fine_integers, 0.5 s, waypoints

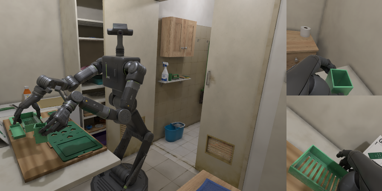R 637 47 1019, 1 1 -100, 100 3 1, 84, tips 16 5 125, 22 118 117, 3 89 125, -13 88 121, -28 89 109. L 633 287 1047, 80 -15 -58, -20 -98 -3, 42, tips 15 -17 124, 24 -74 125, 6 -75 125, -10 -43 56, -22 -41 51. Base. Camera 820 1147 1426, -66 -70 -26, -73 68 3
63654,4749,101941,-21817,-22571,-261,8353,1628,542,12465,2221,11844,11727,334,8947,12526,-1273,8841,12137,-2793,8940,10918,63269,28686,104657,27137,-2982,14060,4219,1538,-1699,12430,2372,-7364,12526,625,-7472,12491,-1001,-4316,5568,-2173,-4136,5094,0,0,0

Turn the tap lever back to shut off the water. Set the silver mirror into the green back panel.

63691,4751,102034,-21815,-22572,-265,6857,1340,2699,12317,2222,11844,11727,406,7781,12414,-1163,7956,12112,-2793,8940,10918,63242,28642,104796,27138,-2989,14064,2724,1793,-5490,11139,2236,-5649,12120,558,-5673,11889,-1001,-4316,5568,-2173,-4136,5094,-4,-2,-1
